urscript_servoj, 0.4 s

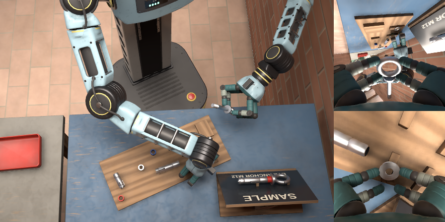R joints 53 14 -61 63 -130 88 109, 542 -102 5, 0 0 -100, -35 94 0, 32, tips 19 -24 109, 19 24 109, -19 17 106, -19 -17 106. L joints 30 53 -54 113 96 -33 -153, 451 39 133, 26 -86 -44, 96 17 24, 32, tips 19 24 109, 19 -24 110, -19 -21 110, -19 21 109. Torso joints 700. Base. Camera 708 -297 1228, -30 15 -94, 44 90 0
servoj([0.9193, 0.2503, -1.0611, 1.0981, -2.2674, 1.5300, 1.9069]) # right
rq_move(183) # right
set_thumb([0.019, -0.024, 0.109]) # right
set_index([0.019, 0.024, 0.109]) # right
set_middle([-0.019, 0.017, 0.106]) # right
set_ring([-0.019, -0.017, 0.106]) # right
servoj([0.5226, 0.9291, -0.9368, 1.9704, 1.6783, -0.5734, -2.6705]) # left
rq_move(181) # left
set_thumb([0.019, 0.024, 0.109]) # left
set_index([0.019, -0.024, 0.110]) # left
set_middle([-0.019, -0.021, 0.110]) # left
set_ring([-0.019, 0.021, 0.109]) # left
set_torso([0.700])
set_base([0.000, 0.000, 0.0000])

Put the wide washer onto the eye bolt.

servoj([0.9352, 0.2637, -1.0515, 1.1375, -2.2556, 1.5685, 1.9208]) # right
rq_move(217) # right
set_thumb([0.019, -0.019, 0.107]) # right
set_index([0.019, 0.018, 0.106]) # right
set_middle([-0.019, 0.016, 0.105]) # right
set_ring([-0.019, -0.018, 0.106]) # right
servoj([0.5226, 0.9298, -0.9365, 1.9714, 1.6786, -0.5734, -2.6700]) # left
rq_move(215) # left
set_thumb([0.019, 0.013, 0.103]) # left
set_index([0.019, -0.006, 0.098]) # left
set_middle([-0.019, -0.008, 0.102]) # left
set_ring([-0.019, 0.007, 0.099]) # left
set_base([0.000, 0.000, 0.0005])
